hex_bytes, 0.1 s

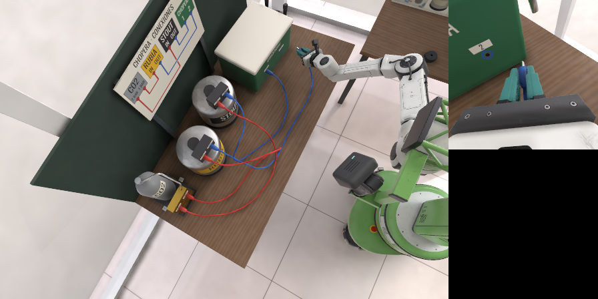R 188 1335 880, -44 52 73, 86 -1 52, 17. Base. Camera 1436, -16 95 26, 99 16 0

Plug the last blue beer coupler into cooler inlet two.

8207868308C9802780FFE800800800
